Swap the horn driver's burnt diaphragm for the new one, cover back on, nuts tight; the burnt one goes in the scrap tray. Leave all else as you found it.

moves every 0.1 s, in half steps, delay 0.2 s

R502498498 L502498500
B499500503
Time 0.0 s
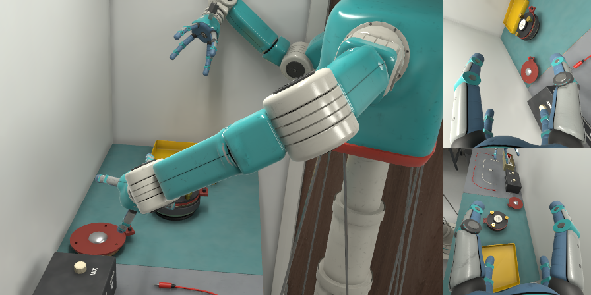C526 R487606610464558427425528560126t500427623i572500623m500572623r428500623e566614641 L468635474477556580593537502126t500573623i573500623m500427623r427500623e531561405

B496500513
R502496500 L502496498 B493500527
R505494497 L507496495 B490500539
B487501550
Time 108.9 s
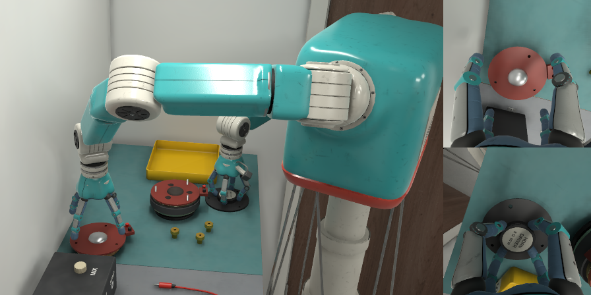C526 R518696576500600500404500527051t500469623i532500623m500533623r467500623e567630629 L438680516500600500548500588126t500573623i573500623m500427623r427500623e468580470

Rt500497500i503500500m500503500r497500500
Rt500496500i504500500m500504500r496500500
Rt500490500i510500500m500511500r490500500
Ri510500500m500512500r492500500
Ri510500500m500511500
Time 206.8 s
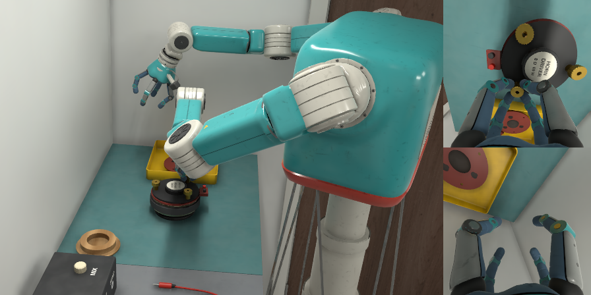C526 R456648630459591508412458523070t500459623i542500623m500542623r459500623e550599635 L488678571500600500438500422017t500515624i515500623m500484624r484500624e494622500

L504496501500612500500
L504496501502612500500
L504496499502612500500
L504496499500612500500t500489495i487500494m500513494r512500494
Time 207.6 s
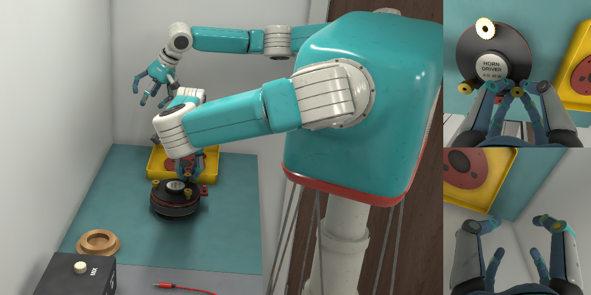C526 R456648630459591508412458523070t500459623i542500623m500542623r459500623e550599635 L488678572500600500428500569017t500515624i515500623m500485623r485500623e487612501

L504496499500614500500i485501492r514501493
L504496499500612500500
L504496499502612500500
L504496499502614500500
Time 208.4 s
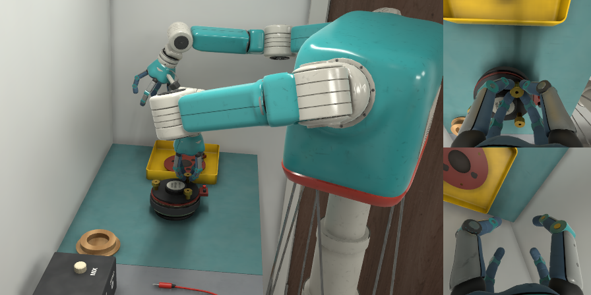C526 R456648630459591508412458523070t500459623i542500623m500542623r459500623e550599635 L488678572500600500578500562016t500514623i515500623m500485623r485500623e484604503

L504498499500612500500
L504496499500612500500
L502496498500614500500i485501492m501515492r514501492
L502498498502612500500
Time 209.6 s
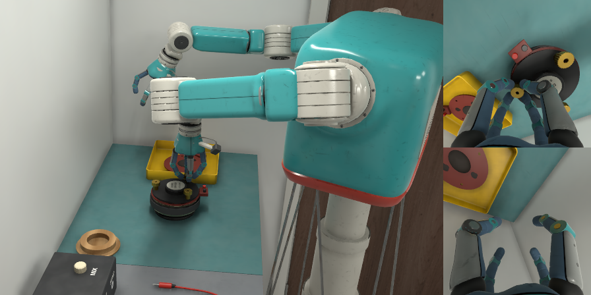C526 R456648630459591508412458523070t500459623i542500623m500542623r459500623e550599635 L488678572500600500521500402019t500516624i516500623m500483624r483500623e483598505

L502494498500388500500t500505499i505500500m500495499r495500499
L500496500498388500500m500497499r497500499
L500496500498388500500m500499500r498500500
L502496500500386500500t500501500
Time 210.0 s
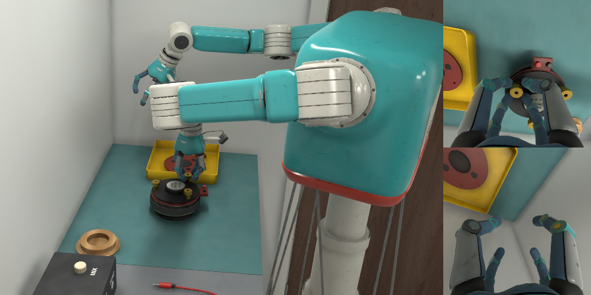C526 R456647630459591508412458523070t500459623i542500623m500542623r459500623e550599635 L489677571500600500579500439026t500519624i519500623m500480623r480500623e483600503

L500496498500388500500
L500498498500388500500
L500498498500388500500e503520495
L502496500500390500500
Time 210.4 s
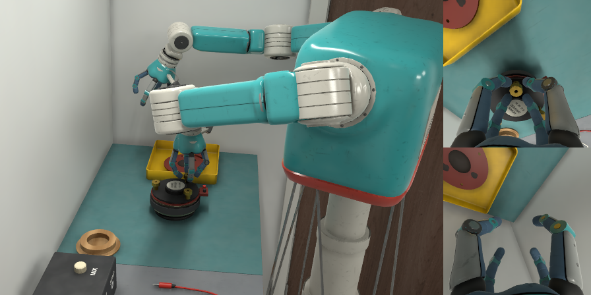C526 R456648630459591508412458523070t500459623i542500623m500542623r459500623e550599635 L488677571500600500595500531030t500522623i521500623m500478623r478500623e484602503

L502498498500388500500
L502496500500388500500
L502496498500388500500
L502498498500386498500
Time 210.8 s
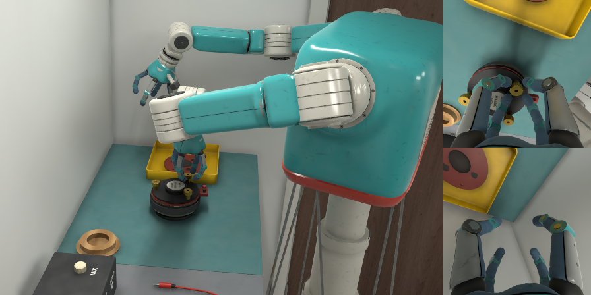C526 R456648630459591508412458523070t500459623i542500623m500542623r459500623e550599635 L488677572500600500540500592030t500522623i521500623m500478623r478500623e485606502

L500498500500388498500
L500498498498388500500
L502496498498388500500e513524497
L502496500500388500500
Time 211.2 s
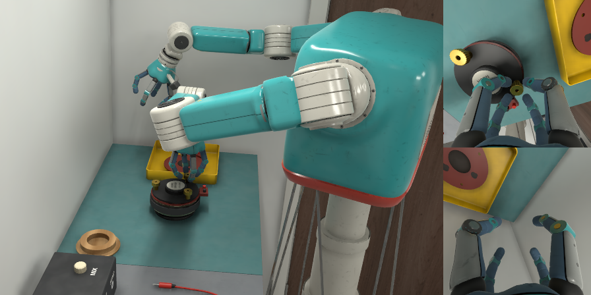C526 R456648630459591508412458523070t500459623i542500623m500542623r459500623e550599635 L488677572500600500457500590030t500522623i521500623m500479623r478500623e486609501

L502498500500388500500
L502498498500388500500
L502498498500388500500
L502498500500388498500
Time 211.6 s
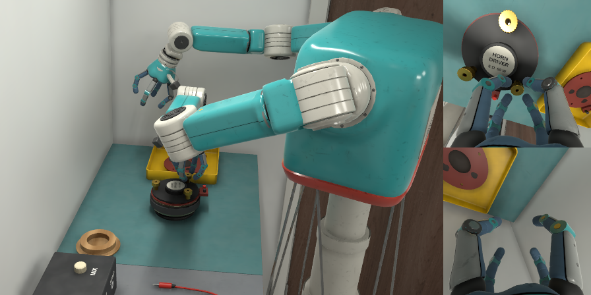C526 R456648630459591508412458523070t500459623i542500623m500542623r459500623e550599635 L488677572500600500404500527030t500522623i521500623m500479623r478500623e488614500

L502500500498390498500
L500500500498390500500
L500500498500394500500t500496500i496500500m500505500r504500500
L502500498500434500500t500495500r505500500
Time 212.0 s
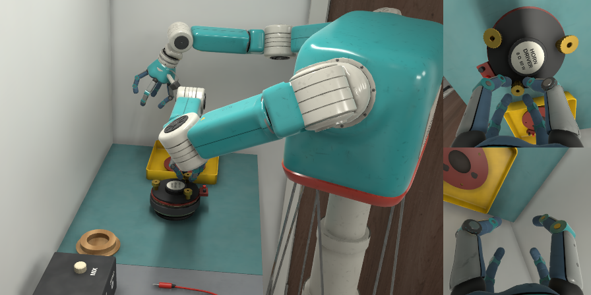C526 R456648630459591508412458523070t500459623i542500623m500542623r459500623e550599635 L488678572500600500416500446030t500522623i521500623m500479623r478500623e491618500

L502498498500478500500i495500500m500506500
Lt500495500i495500500m500506500r505500500
Lt500495500i495500500m500506500r505500500
Lt500501500i495500500m500502499r505500500
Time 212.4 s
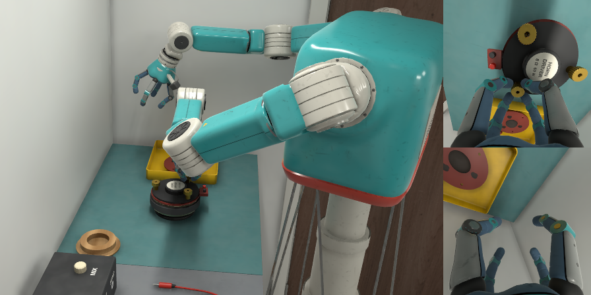C526 R456648630459591508412458523070t500459623i542500623m500542623r459500623e550599635 L488678572500600500444500417021t500517623i517500623m500483624r482500623e493621500

Lt500497498i497500498m500505497r504500498
L502498498500508500500t500493496i490500495m500512494r510500495
L502498498500548500500t500486493i483500490m500519490r518500490
L502498498500590502500t500483491i477500486m500525485r524500485e489486502
L502496498500608502500t500483491
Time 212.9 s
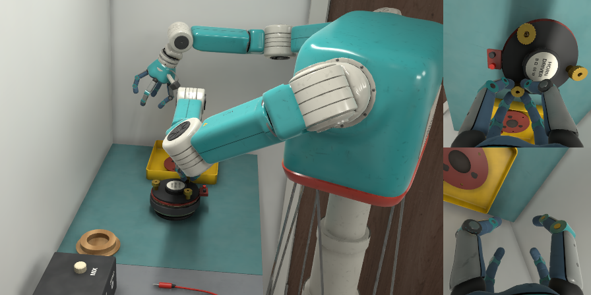C526 R456648630459591508412458523070t500459623i542500623m500542623r459500623e550599635 L488678572500600500442500419018t500516623i515500623m500485623r484500623e493621500

L502496500500612500500
L502496500502612500500
L502496500502612500500
L502496500500612500500
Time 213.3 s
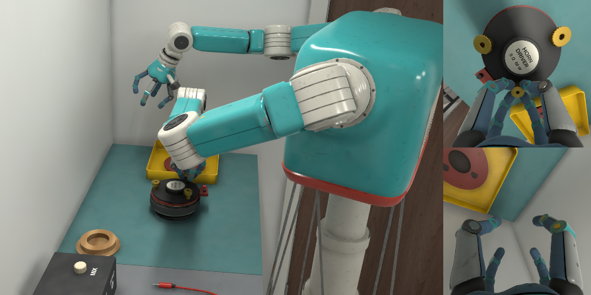C526 R456648630459591508412458523070t500459623i542500623m500542623r459500623e550599635 L488678571500600499402500480016t500515623i514500622m500486623r485500623e490617500

L502496500500612500500
L504496501502612500500
L504496501502612500500e494488501
L504496501502612500500
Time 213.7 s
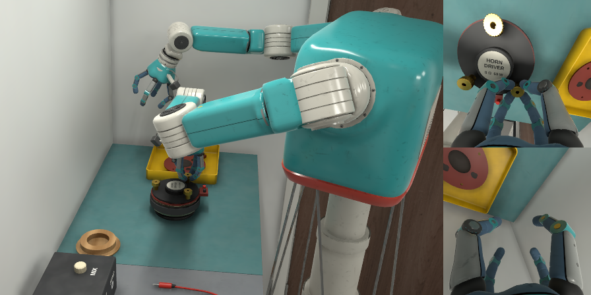C526 R456648630459591508412458523070t500459623i542500623m500542623r459500623e550599635 L488678571500600499421501561015t500515623i514500622m500486623r485500623e487611501

L504496501502612502500
L504498499502612502500
L504498499500612500500
L504496499500612500500
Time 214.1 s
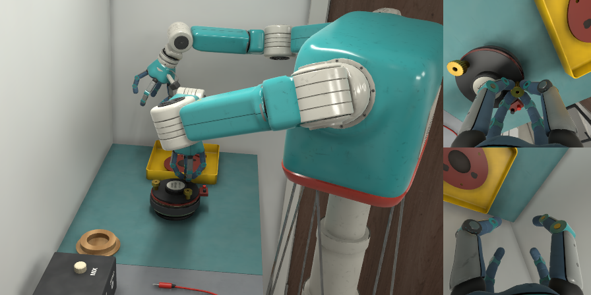C526 R456648630459591508412458523070t500459623i542500623m500542623r459500623e550599635 L488678571500600500494500600015t500515623i514500622m500486623r485500623e486608501

L506496499500612500500
L506498499500612500500
L506498499500612500500
L506498499500614500500
